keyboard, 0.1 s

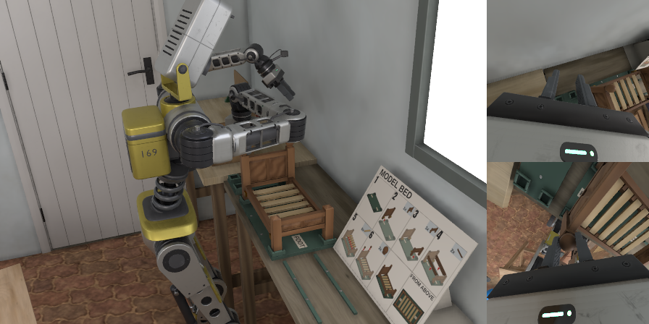R -42 734 1586, -1 100 0, 90 0 -44, 28. L 141 618 1798, 63 76 -16, -24 0 -97, 33. Base. Camera 933, -3 44 90, 100 6 0

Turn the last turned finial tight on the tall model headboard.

R> e12 x6
